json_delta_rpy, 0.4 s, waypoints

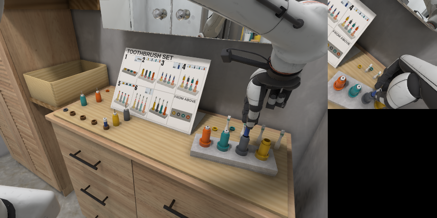R 407 -603 165, 0 0 -100, 95 -31 0, 3, tips 21 53 177, 35 76 178, 9 77 178, -14 60 82, -31 58 74. Camera -77 -392 455, 87 9 -49, 11 -99 2

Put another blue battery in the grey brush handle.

{"arm": {"position": {"x": -0.2, "y": 0.3, "z": -10.6}, "grip": 0.00, "thumb": {"thumb_x": 0.9, "thumb_y": 7.7, "thumb_z": -1.9}, "index": {"index_x": -1.3, "index_y": -4.6, "index_z": -1.7}, "middle": {"middle_x": -0.5, "middle_y": -2.6, "middle_z": -1.4}, "ring": {"ring_x": -0.1, "ring_y": 0.0, "ring_z": 0.0}, "little": {"little_x": 0.5, "little_y": 0.5, "little_z": -0.4}}}
